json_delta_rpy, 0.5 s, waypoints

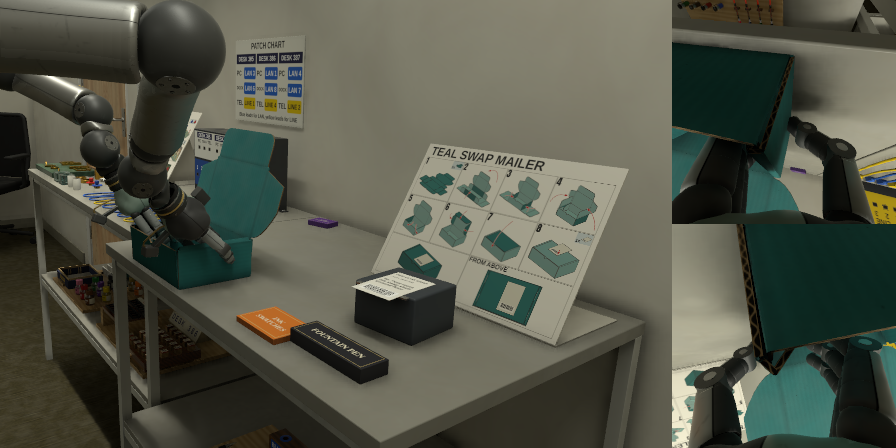R 580 -83 59, 68 23 -70, -16 97 16, 49, tips 0 -33 145, 23 34 146, 0 33 147, -23 34 146. L 557 126 30, 46 -20 -86, 8 98 -18, 2, tips 0 11 142, 23 -9 146, 0 -9 146, -23 -10 146. Base. Camera 81 -1060 367, 61 76 -22, 78 -62 4

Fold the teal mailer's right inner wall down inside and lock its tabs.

{"right": {"position": {"x": -8.7, "y": -9.8, "z": -14.0}, "rotation": {"roll": -9.8, "pitch": 11.6, "yaw": -8.1}, "grip": 0.24, "thumb": {"thumb_x": 0.0, "thumb_y": 11.4, "thumb_z": -1.6}, "index": {"index_x": 0.0, "index_y": -8.4, "index_z": -0.5}, "middle": {"middle_x": 0.0, "middle_y": -7.1, "middle_z": -0.4}, "ring": {"ring_x": 0.0, "ring_y": -7.7, "ring_z": -0.7}}, "left": {"position": {"x": -0.4, "y": 0.7, "z": -15.8}, "rotation": {"roll": 0.5, "pitch": 0.7, "yaw": -0.1}, "grip": 0.00, "thumb": {"thumb_x": 0.0, "thumb_y": -24.2, "thumb_z": -13.4}, "index": {"index_x": 0.0, "index_y": 18.0, "index_z": -7.9}, "middle": {"middle_x": 0.0, "middle_y": 16.0, "middle_z": -7.6}, "ring": {"ring_x": 0.0, "ring_y": 15.9, "ring_z": -7.2}}, "base": {"forward": 0.0, "left": -0.1, "turn_left": 0.0}}
